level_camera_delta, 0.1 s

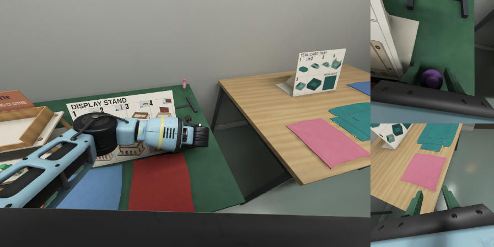R 628 334 175, 52 70 48, 68 0 -73, 48. L 27 530 380, -11 82 57, 98 0 18, 61. Base. Camera 1372, 0 74 67, 100 0 0

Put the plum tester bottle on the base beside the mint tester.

R500500500 L501500497500500500497 B500500500
